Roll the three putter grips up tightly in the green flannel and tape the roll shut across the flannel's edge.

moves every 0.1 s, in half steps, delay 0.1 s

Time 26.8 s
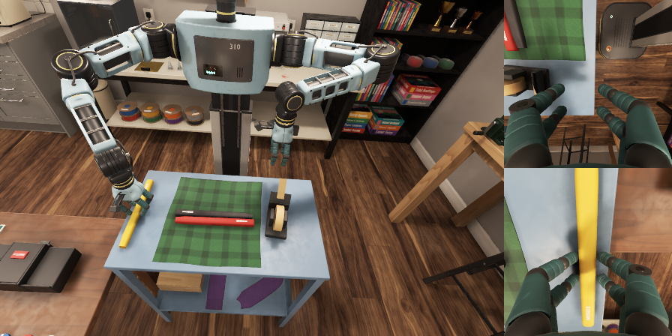C547 R412672355500600500400500502024t519480630i519519631m481520630r481480631e374584414 L530638394500600500505500600045t519521631i519460631m481460631r481521631e598568424

Rt500512496i500484494m500484494r500516494
Rt500522491i500468484m500468485r500532484
Rt500525487i500463477m500463478r500536478
Rt500521490i500468481m500468482r500532482
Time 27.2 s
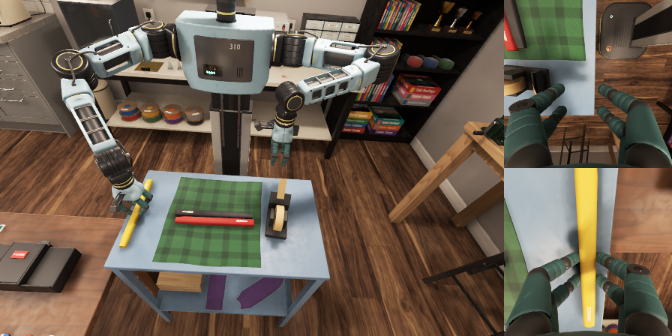C547 R412672355500600500400500502018t519483630i519517630m481517630r481483630e374584414 L530638394500600500505500600045t519521631i519460631m481460631r481521631e598568424

Rt500518492i500471484m500472485r500528485
Rt500516493i500473486m500473486r500527486
Ri500474487m500474487r500526487
Rt500515494m500475487r500525487
R500482502i500475487r500525488
R500456502m500475488
R510432501500492500500r500524488
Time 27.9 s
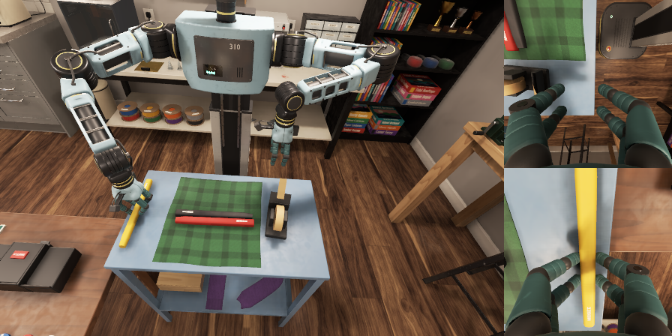C547 R412670355500600500400500502017t519483629i519516630m481517630r481484630e374584414 L530638394500600500505500600045t519521631i519460631m481460631r481521631e598568424

R528418497500480500500
R558428493500458500500
R593452489500434500500
R619472484500414500500
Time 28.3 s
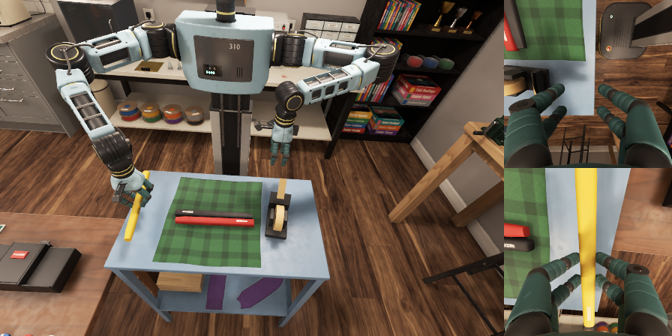C547 R418658354500600499401500486017t519483629i519516630m481517630r481484630e374579414 L529638394500600500505500600045t519521631i519460631m481460631r481521631e598568424

R631486483500406500500
R635488483500402500500t500514494i500476488m500476488
R635488483500402500500e601500445
R631490485500402500500
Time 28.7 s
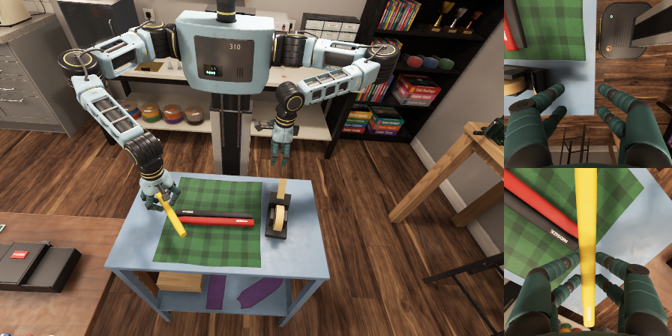C547 R441655351500600500425500434017t519483629i519516630m481517630r481483630e386579404 L530639394500600500505500600045t519521631i519460631m481460631r481521631e598568424

R625494484498404498500
R617502486498414498500t500515494i500475487m500475487r500525488
R611512486498430498500
R595520489498448500500
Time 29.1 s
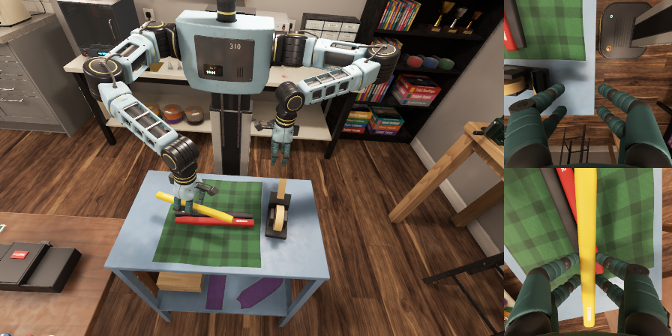C547 R463655348500600500472500404017t519483629i519516630m481517630r481483630e405580397 L530639394500600500505500600045t519521631i519460631m481460631r481521631e598568424

R573528492498462500500
R546530494498474498500
R524534497
R508534500
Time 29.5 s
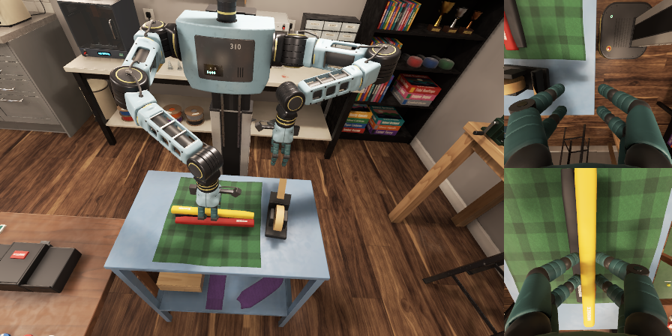C547 R476660346500600500495500400017t519483629i519516630m481517630r481483630e420584395 L530639394499600500505500600045t519521631i519460631m481460631r481521631e598568424

R502534502
R498526502
hold
R498504502500500500500
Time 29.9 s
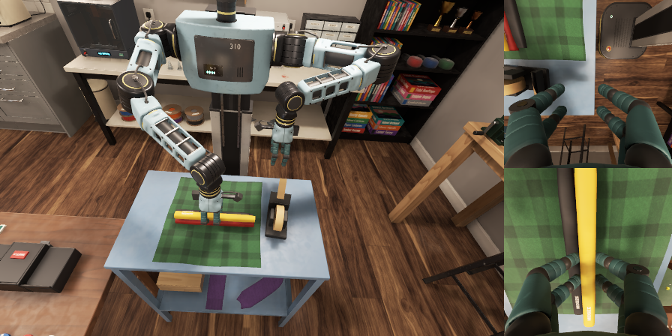C547 R477666346500600500496500400017t519483629i519516630m481517630r481483630e423588396 L530639394500600500505500600045t519521631i519460631m481460631r481521631e598568424

hold
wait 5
R496498502
hold
hold
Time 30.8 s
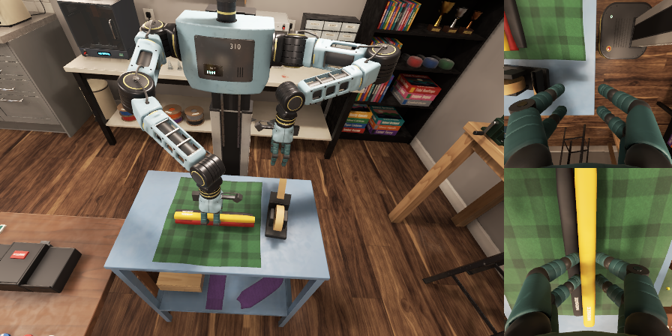C547 R477666346500600500496500400017t519483629i519516630m481517630r481483630e423588396 L530639394499600500505500600045t519521631i519460631m481460631r481521631e598568424

R498498504
hold
Rt500511496i500481491m500481491r500519492 L494502502t500503500i500506500m500506500r500503500
Rt500504499i500493498m500493498r500507498 L470514496i500512500m500512500
R498494502t500499500i500501500m500501500r500499500 L443532487i500512500m500512500
R496470502t500497500i500503500m500503500r500497500 L413552480i500512500m500512500
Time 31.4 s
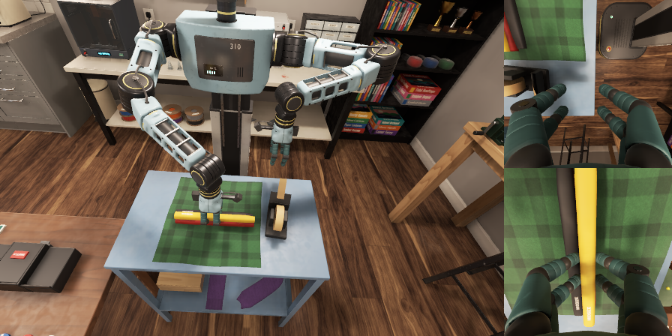C547 R477666346500600500496500400018t519483630i519517630m481517630r481483630e423588396 L528639393499600500505500600043t519523631i519464631m481464631r481523631e597568422

R492446510t500495500i500504500m500504500r500496500 L397570477t500495499i500506499m500506499r500492498
R476442539t500489500i500512500m500511500r500488500 L407582481t500500501i500504500m500504500r500501500
R456452574t500489501m500511500r500488500 L429590488t500496499i500507498m500507498r500494498e423538436
R438470607t500493501m500508500r500492500 L454586496t500502500i500502500m500502500r500504500e444540457
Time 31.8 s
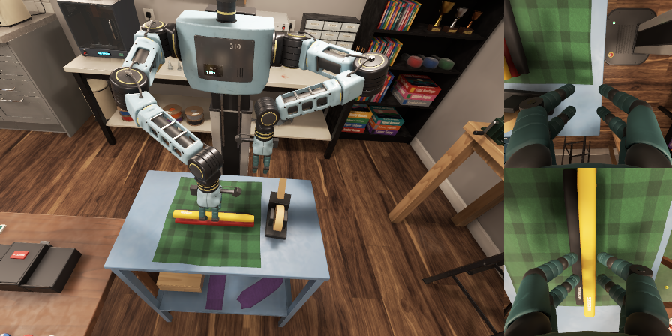C547 R476659347500600500496500400030t519476630i519522631m481522631r481478631e418584395 L513651389500600501505499600031t519522631i519474631m481474631r481520630e583570406

R427484628 L472576499t500502500e457534472
R423496636e386474534 L486550501r500504501e475522485
R423504634e398482541 Le490512493
R432518621 L498506502
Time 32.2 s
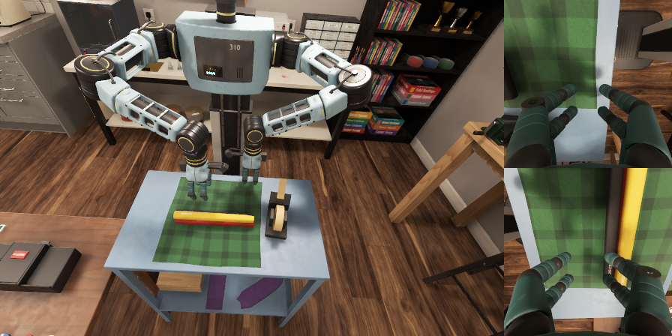C547 R464655367501600498496498400045t519469631i519531631m481530631r481470631e397578399 L506664388500600500505500600031t519524631i519477631m481476631r481523630e574576399

R443534603
R456550580
R469556558
R482540533
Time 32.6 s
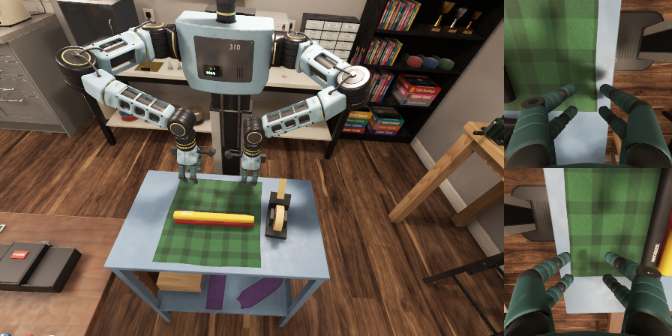C547 R453660386501600499496499400046t519469631i519531631m481530631r481470631e384579406 L506665388500600500505500600031t519524631i519477631m481476631r481524631e574577399

R491520516
hold
hold
hold
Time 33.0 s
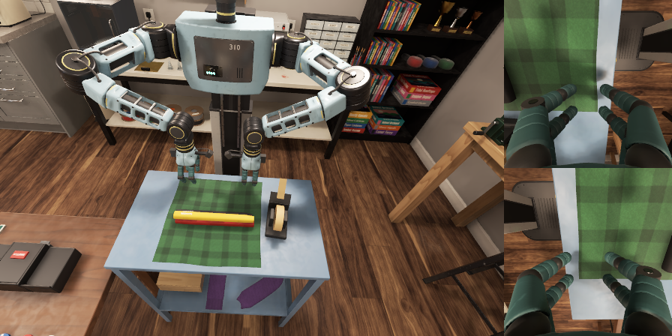C547 R451666390500600500496500400046t519469631i519531631m481530631r481470631e382581407 L506665388500600500505500600031t519524631i519477631m481476631r481524631e574577399

hold
hold
hold
R502500500
L498500502
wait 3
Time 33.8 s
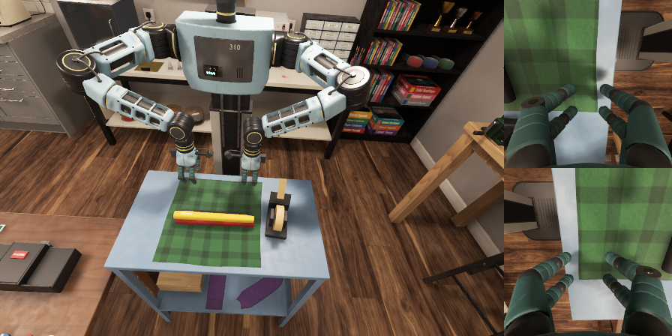C547 R451666390500600500496500400046t519469631i519531631m481530631r481470631e383581407 L506665388500600500505500600031t519524631i519477631m481476631r481524631e574577399

R500514500500504500500t500505500i500496500m500496500r500504500 L502514498500494500500
R502526496500506500500 L504528496500488500500
R502532494t500505500i500496500m500496500r500504500 L504532496500488500500
R500528496t500503500i500496500m500496500r500504500 L502528498500492500500
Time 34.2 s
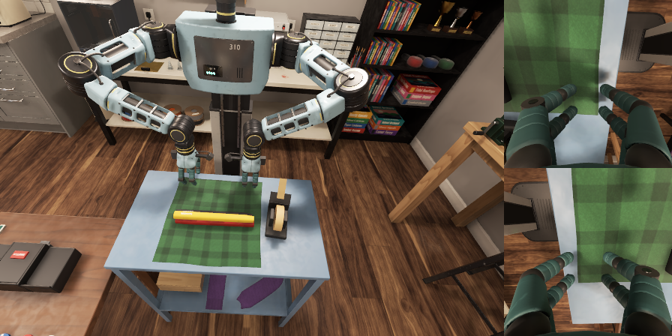C547 R451669389500600500494500400039t519473631i519528631m481528631r481472631e383582407 L506669387500600500501500600032t519524631i519477631m481476631r481524631e574578399

R500522498498502500500t500503500i500496500m500496500r500504500 L500522500
R500518502t500509498i500486497m500486497r500514497 L500518502
R500512502t500503499i500496499m500496499r500504499 L500512502
Rt500498501i500501501m500502501r500498501
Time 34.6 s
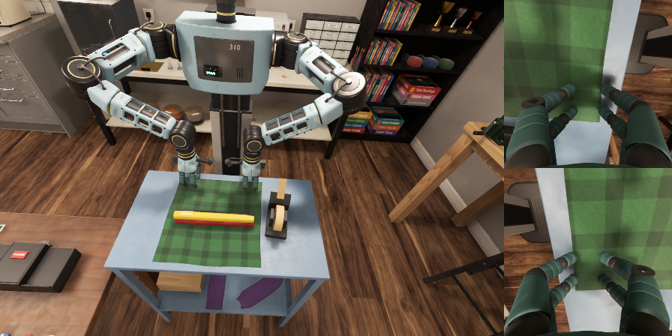C547 R451673388500600500493500400025t519480630i519520630m481520630r481480630e384585406 L506673387500600500498500600032t519524631i519477631m481476631r481524631e573580399

Rm500506502
Rt500496501r500494502
Ri500503501m500504501r500494502 Li500499501
Rt500504500i500496500m500497500r500502501 Lt500495500i500504501m500504501r500496500
R500502500r500503501 L500504500
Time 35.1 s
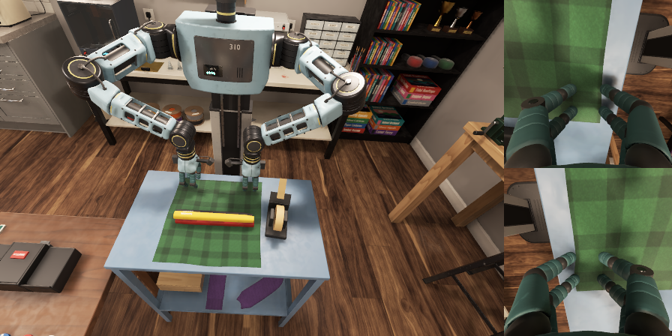C547 R452673388500600499493499400030t519476631i519522631m481522631r481479630e385585406 L506673387500600500498500600031t519524631i519477631m481476631r481524631e572581399

R500504498t500505500m500496501r500503501 L500504496t500495500i500505500r500495500
R498504494t500505500i500496500m500496500r500504500 L500506496t500495500i500506500m500505500r500496500
R498504492500500500500t500505500i500496500m500496500r500504500 L500506496t500495500i500506500m500505500r500496500
R498504492t500505500i500496500m500495500r500504500 L500504496t500495500i500505500m500505500r500496500
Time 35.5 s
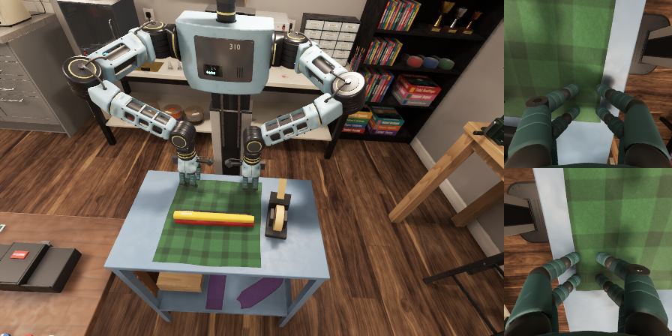C547 R452673388500600500493500400019t519482631i519517631m481518631r481482631e385585406 L506673386500600499498501600020t519517631i519481631m481481631r481519631e572581399

R498504492t500505500i500496500r500504500 L500504496t500495500i500505500m500505500r500496500
R498504492t500505500i500496501m500496501r500504501 L500504496t500495500i500505500m500505500r500496500
R498504494t500505500m500496501r500504501 L500504496t500495500i500505500m500504500r500496500
R498504494t500505500i500496501m500496501r500504501 L500504496t500495500i500505500m500504500r500496500
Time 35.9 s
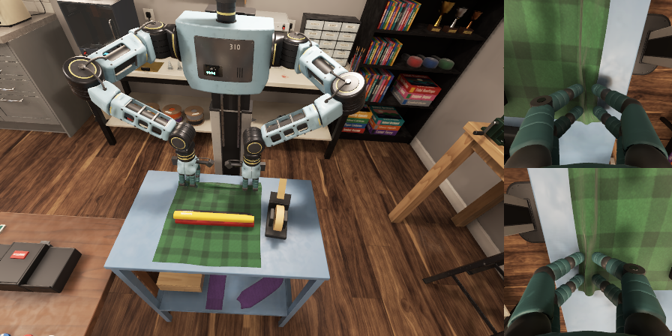C547 R451673386500600500493500400008t519488631i519512631m481513631r481487631e385585406 L506673385500600500498500600009t519512631i519486631m481486631r481515631e572581398

R498504494t500505500i500496500m500495500r500504500 L498504496t500495500i500505500m500504500r500496500
R498504492t500505500i500495500m500495500r500505500 L498504494t500495500i500505500m500504500r500501500
R500504492t500506500i500495500m500495500r500499500 Lt500495500i500505500m500504500
Rt500504499i500495500m500495500r500498500 L500506496t500494500i500505500m500504500
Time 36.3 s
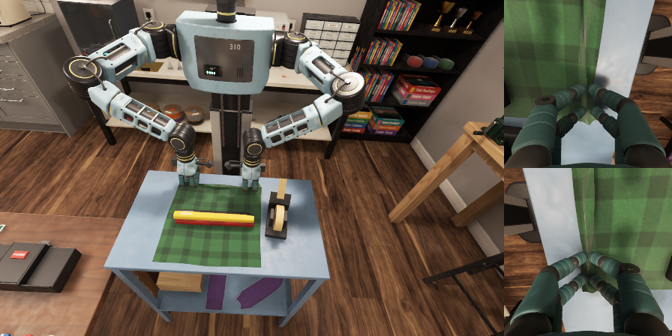C547 R451672385500600500493500400000t519492632i519509631m481508631r481491631e385585406 L506673383499600500498500600000t519507632i519490631m481490631r481512631e572581398

R500504496t500501499i500496500m500494500 L500504496t500499499i500501499m500504500
R498492492500498500500i500498499m500494500 L500492492500504498500t500497499i500503499m500501500r500499500
R499478488500496500500t500510496i500488495m500490495r500511496 L499478488500508498500t500485492i500521489m500517491r500481492
R499464486500496500500t500523488i500471482m500475482r500529484 L499466486500510500500t500474484i500536476m500531478r500465479
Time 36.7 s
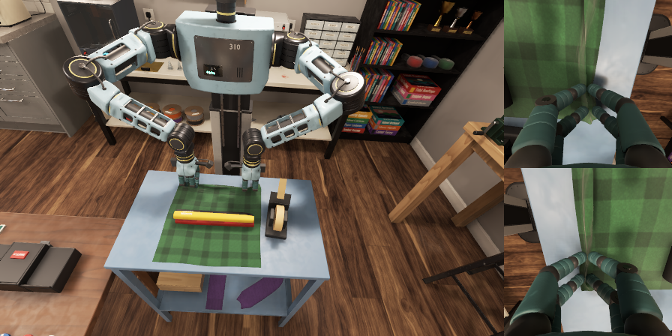C547 R451672384500600500494500400000t519491632i519508632m481503632r481487631e385585406 L506672382500600500500500600000t518506632i519490632m481494631r481513631e572581398

R499462490500496500500t500532479i500459466m500463466r500542469 L499462490500510500500t500467476i500545462m500538466r500459467
R500474496t500534476i500456461m500459461r500544464 L500472496m500535468r500462469
Rm500459461 Lr500463469
R500496500
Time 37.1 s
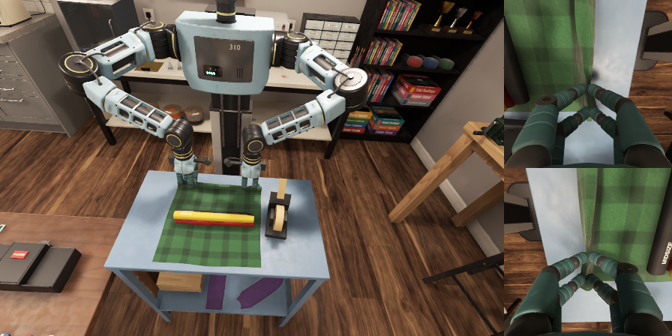C547 R451666382501600500496500400000t518493631i519507632m481504631r481489631e384582406 L506666380500600500505500600000t519506632i519491632m481498628r481507629e572578398

hold
L500500500
hold
hold
R501500522 L501500522
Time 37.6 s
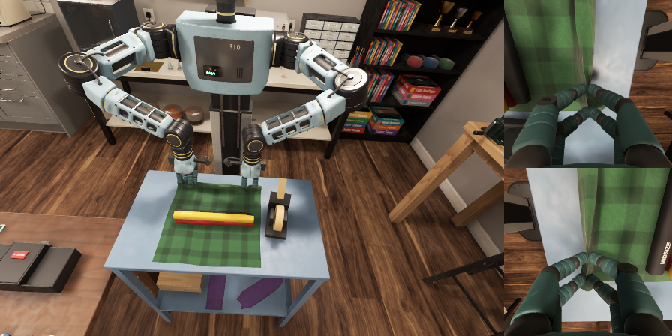C547 R451666382500600500496500400000t518493631i519508632m481504631r481489631e384582406 L506666380500600500505500600000t519506632i519491632m481498628r481507629e572578398

R502502542 L502500542
R503502558 L503500556
R503500562e494494504 L503500560
R501500562e492498506 L503500562
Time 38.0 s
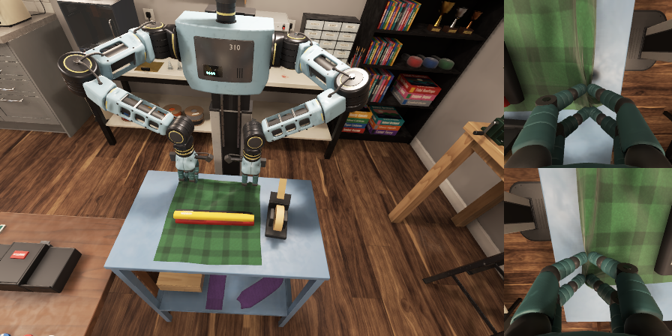C547 R452666387500600500496500400000t518493631i519508632m481504631r481489631e383582407 L506667385500600500505500600000t519506632i519491632m481498628r481507629e574578399

R501502560e494498504 L503502562
R501502558e498506504 L503502558
R501498550 L503498550
R501480516 L501478516
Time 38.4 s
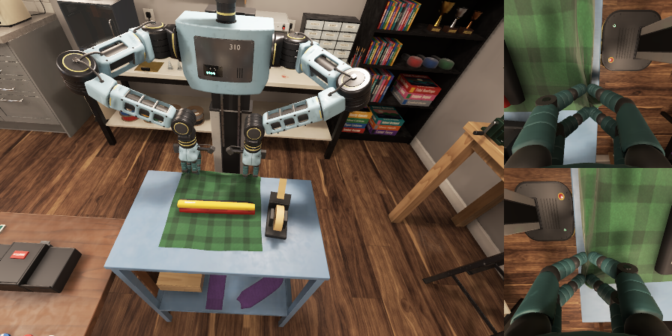C547 R452667398500600500496500400000t518493631i519508632m481504631r481489631e382582407 L507667396500600500505500600000t519506632i519491632m481498628r481507629e576578400

R499460476 L499456474
R497440440 L497434436
R496432420 L496426416
R495434410 L495428404
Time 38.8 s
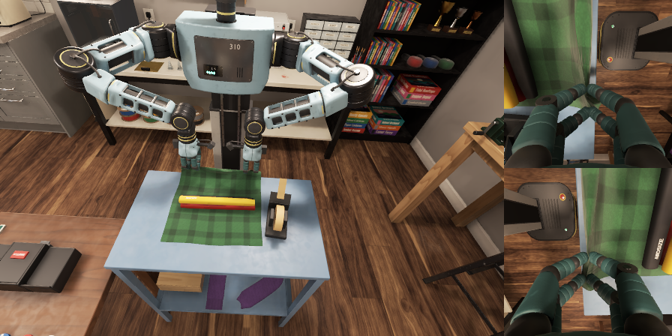C547 R452661396501600500496500400000t518493631i519508632m481504631r481489631e381579408 L507660394500600500505500600000t519506632i519491632m481498628r481507629e577575401

R495440404 L495438398e482470491
R495454398 L495454394e471480484
R495470394 L494472390e465494480
R497496400 L495498394e461510478
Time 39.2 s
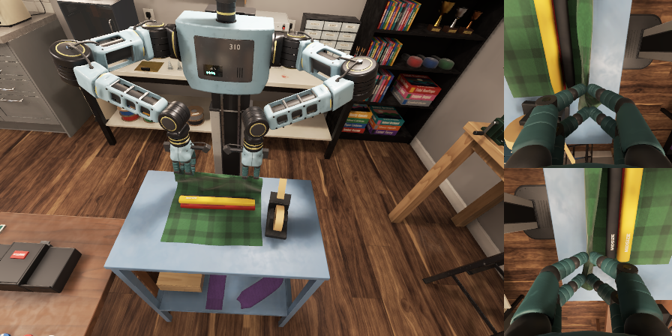C547 R451650379501600500496500400000t518493631i519508632m481504631r481489631e383574407 L506649376500600501505499600000t519506632i519491632m481498628r481507629e574570400

R497518410 L497522404e455520476
R496536426 L496540424
R497546442 L497548440
R498550462 L498552462
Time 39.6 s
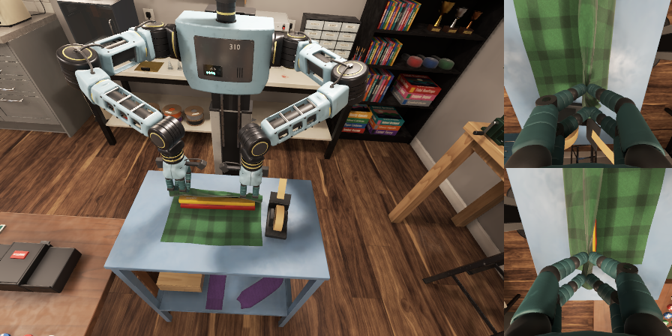C547 R450652362501600501496501400000t518493631i519508632m481504631r481489631e389576403 L505651358500600501505499600000t519506632i519491631m481498628r481507629e567572396

R499546480 L499550478
R500532492 L500534492
hold
hold
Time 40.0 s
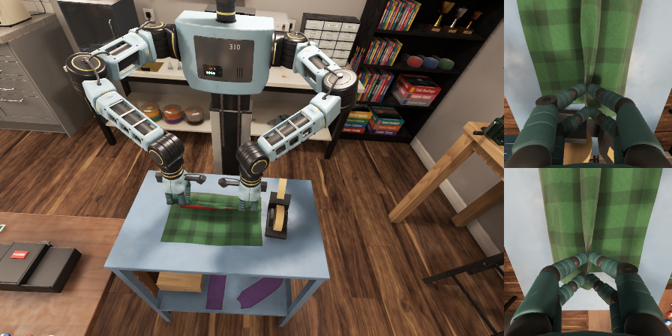C547 R450660356500600501496501400000t518493631i519508632m481504631r481489631e393580401 L505660352500600501505499600000t519506632i519491631m481498628r481507629e563577394

hold
Rt500532477i500457461m500460462r500543465 Lt500468477i500544463m500534470r500464470
Rt500522485i500467475m500470475r500534477 L500500502t500478485i500534475m500524481r500473481
Rt500501496i500492493m500496494r500510494 Lt500499496i500509493m500501497r500495496
Rt500486500i500513499m500516500r500491500 Lt500515499i500489499m500482502r500514501
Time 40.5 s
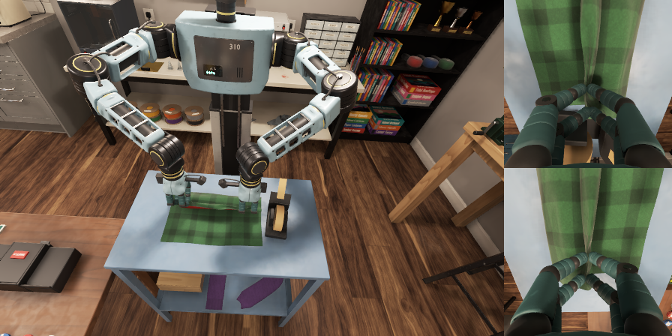C547 R450660356500600500496500400000t518493631i519508632m481504631r481489631e393580401 L505660352500600500505500600000t519506632i519491631m481498628r481507629e563577394

Rt500483501i500517500m500519500r500486501 Lt500518500i500485500m500480503r500516502
Rt500483501i500519501m500521501r500483501 Lt500518501i500482502
Rt500493501i500510501m500511501r500491501 Lt500507501i500491502
Rt500499500i500503500m500503500r500497500 Li500497501
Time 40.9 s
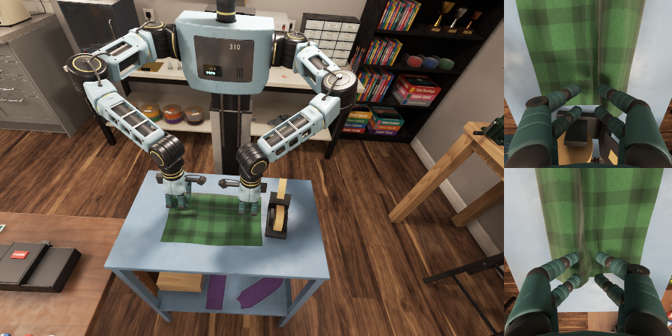C547 R450660356500600500496500400027t518478631i519521631m481520631r481479631e393580401 L505660352500600500505500600027t519522631i519480631m481481631r481520630e563577394

Ri500499500r500501500
Lt500499500
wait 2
R498498498 L500498500
R497498480 L499498482
R498496458 L498496460
